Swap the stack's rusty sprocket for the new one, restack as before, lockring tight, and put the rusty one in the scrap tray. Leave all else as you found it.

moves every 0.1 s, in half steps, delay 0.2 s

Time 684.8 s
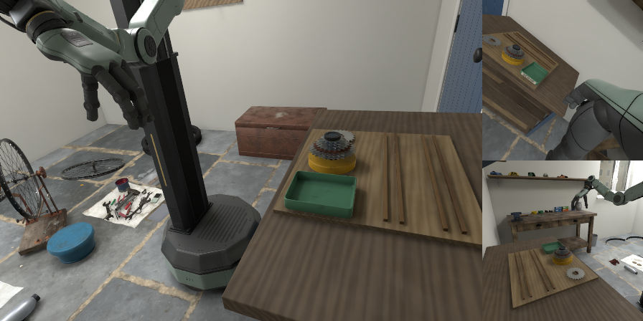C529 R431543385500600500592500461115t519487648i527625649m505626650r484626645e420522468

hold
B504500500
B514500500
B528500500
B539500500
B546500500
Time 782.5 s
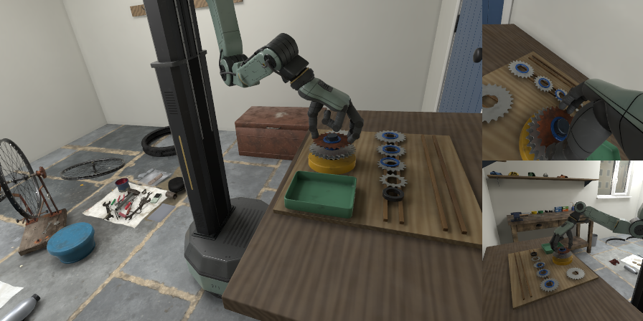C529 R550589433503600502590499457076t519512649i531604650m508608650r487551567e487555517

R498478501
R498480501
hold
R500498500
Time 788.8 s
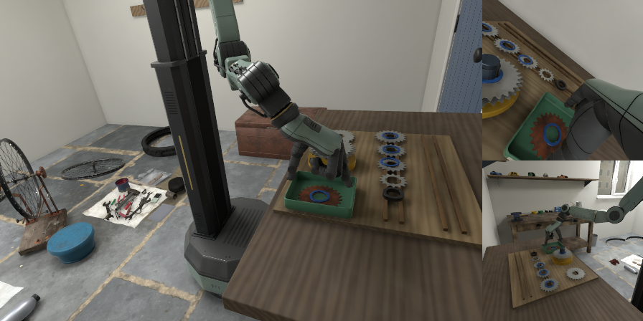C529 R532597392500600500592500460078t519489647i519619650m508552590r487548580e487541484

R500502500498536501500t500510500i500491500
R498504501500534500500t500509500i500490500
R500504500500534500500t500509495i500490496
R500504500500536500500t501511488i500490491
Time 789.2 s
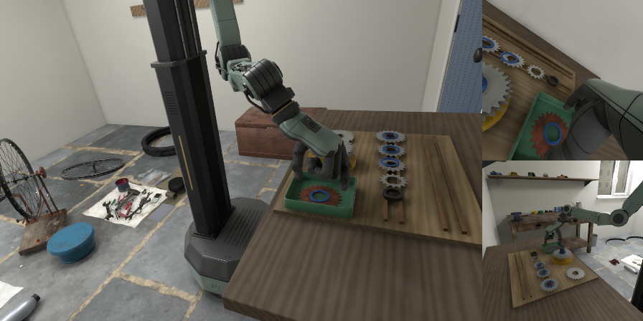C529 R531598392500600500579500439057t519505649i519610650m508552590r487548580e487545490

R500502500500536500500t501510484i501491486
R501502502498534501500t501505489i501494489
R500502500498534501500t501504491i501497492
R500504500500534500500t501502496i501498494
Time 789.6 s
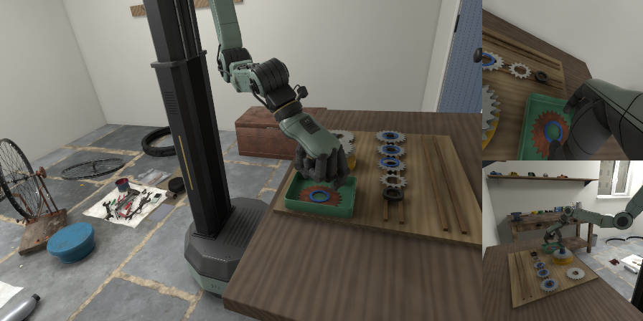C529 R531599392500600501560500420036t520519638i520595641m508552590r487548580e488548496

R500504500500536500500t501502497i501498496
R500504500498536501500t501500499
R500502500498534501500t500500499
R501502502500534500500
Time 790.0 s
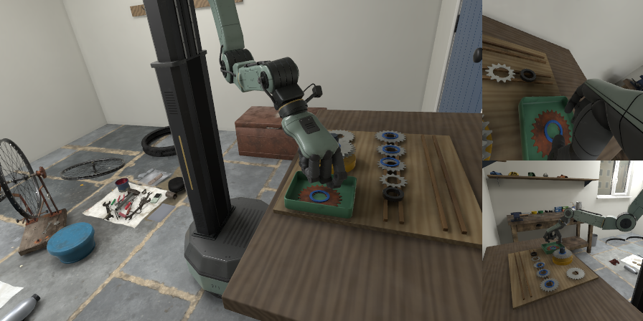C529 R531599392500600500536500407030t522522630i522590631m508552590r487548580e490549500

R500504500501536502500
R500504500501536502500
R500502500500536500500
R500502500500534500500
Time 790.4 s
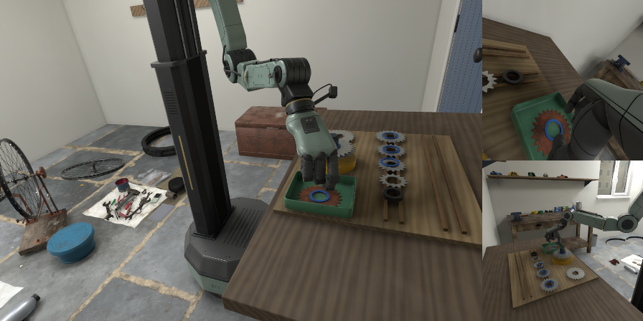C529 R531600392500600500509500400030t522523629i522590631m508552590r487548580e493549501

R500502500498534501500
R500504500500534503500
R500504500501536502500
R500502500500536500500
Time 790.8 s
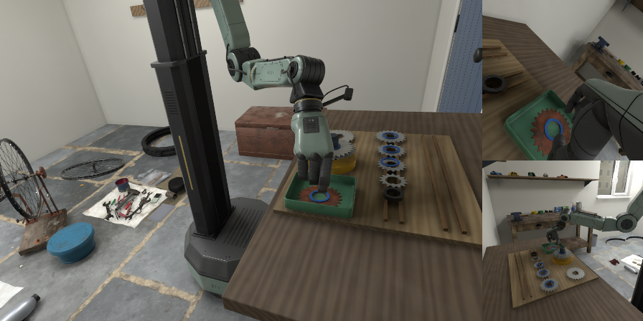C529 R531601392500600500482500402030t522523629i522590631m508552590r487548580e496549501

R500502500500534500500
R500502500500534500500
R500504500501536502500
R500502500501536502500
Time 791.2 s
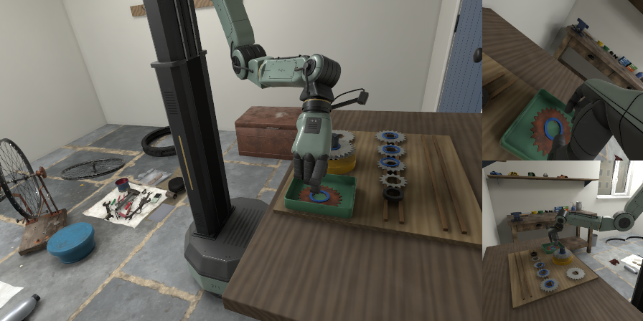C529 R531601392500600500459500409030t522523629i522590631m508552590r487548580e500546497

R500502500500534500500
R500504500500534500500
R500502500501534502500
R500502500501534502500
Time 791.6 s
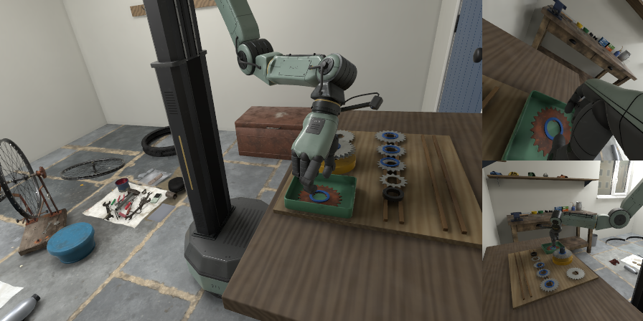C529 R531602392500600500433500426030t522523629i522590631m508552590r487548580e505542492

R500504500500536500500
R500504500500536500500
R500502500500534500500
R500500500500534500500
